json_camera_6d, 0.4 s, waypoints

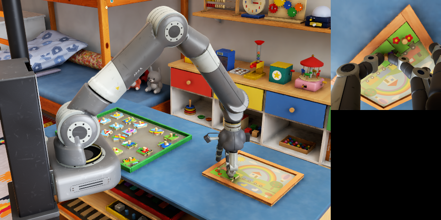R 244 226 1507, 2 92 39, -3 -39 92, 6, tips 0 -16 175, 30 96 176, 0 14 178, -30 96 176. Base. Camera 845, -2 -92 -39
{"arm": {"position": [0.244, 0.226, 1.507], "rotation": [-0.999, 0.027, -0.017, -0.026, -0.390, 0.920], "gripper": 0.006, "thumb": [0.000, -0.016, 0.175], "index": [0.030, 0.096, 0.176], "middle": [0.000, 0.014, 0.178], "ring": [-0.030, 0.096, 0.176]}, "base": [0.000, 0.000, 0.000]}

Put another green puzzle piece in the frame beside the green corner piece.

{"arm": {"position": [0.243, 0.232, 1.509], "rotation": [-0.999, 0.028, -0.016, -0.026, -0.391, 0.920], "gripper": 0.000, "thumb": [0.000, -0.005, 0.171], "index": [0.030, 0.096, 0.176], "middle": [0.000, -0.003, 0.171], "ring": [-0.030, 0.096, 0.176]}, "base": [0.000, 0.000, 0.000]}
